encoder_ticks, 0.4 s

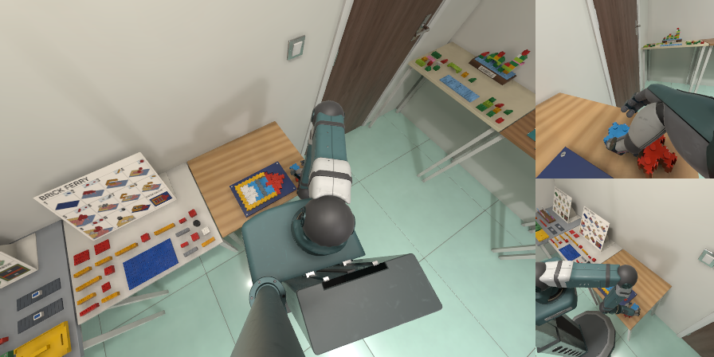R joints 25 89 117 -84 61, 446 -136 52, 69 26 -67, 36 -93 0, 56, tips 15 11 125, 21 83 126, 4 82 125. Torso joints 825. Base. Camera -2 157 994, 40 -11 -91, -27 -96 0
2328,3066,3385,1088,2744,56,15,11,125,21,83,126,4,82,125,825,0,0,2048

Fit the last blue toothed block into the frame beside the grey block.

2314,2912,3415,1397,2406,53,15,13,124,21,81,126,4,81,125,825,0,0,2048
